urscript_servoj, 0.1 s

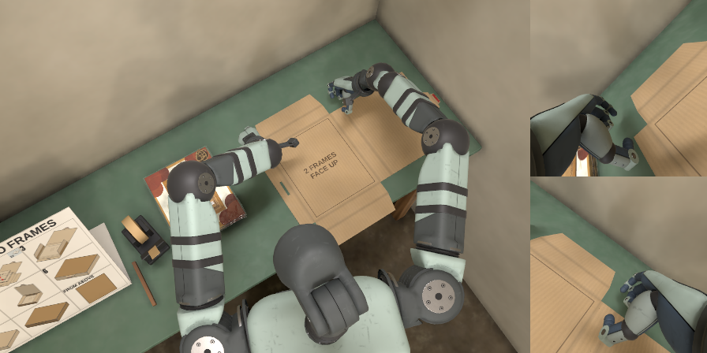R joints 106 24 32 60 11 -33 -37, 641 -201 835, -26 24 -94, 93 32 -18, 28, tips 13 11 91, 13 68 91, 5 37 63, -8 34 56. L joints 116 -2 44 91 51 10 24, 563 40 836, 1 -11 -99, -94 -34 3, 28, tips 13 -11 91, 13 -68 91, 5 -37 63, -8 -34 56. Torso joints 674. Base. Camera -3 56 2099, 36 -1 -93, -20 -98 -6
servoj([1.8557, 0.4249, 0.5636, 1.0498, 0.1893, -0.5789, -0.6506]) # right
rq_move(166) # right
set_thumb([0.013, 0.011, 0.091]) # right
set_index([0.013, 0.068, 0.091]) # right
set_middle([0.005, 0.037, 0.063]) # right
set_ring([-0.008, 0.034, 0.056]) # right
servoj([2.0233, -0.0321, 0.7621, 1.5914, 0.8903, 0.1745, 0.4186]) # left
rq_move(165) # left
set_thumb([0.013, -0.011, 0.091]) # left
set_index([0.013, -0.068, 0.091]) # left
set_middle([0.005, -0.037, 0.063]) # left
set_ring([-0.008, -0.034, 0.056]) # left
set_torso([0.674])
set_base([0.000, 0.000, 0.0000])

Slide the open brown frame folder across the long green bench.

servoj([1.8326, 0.4260, 0.5639, 1.0457, 0.1773, -0.5645, -0.6542]) # right
rq_move(167) # right
set_thumb([0.013, 0.012, 0.090]) # right
set_index([0.013, 0.067, 0.091]) # right
set_middle([0.005, 0.037, 0.062]) # right
servoj([2.0090, -0.0389, 0.7577, 1.5853, 0.8864, 0.1831, 0.4229]) # left
rq_move(166) # left
set_index([0.013, -0.067, 0.091]) # left
set_base([0.000, 0.000, -0.0001])
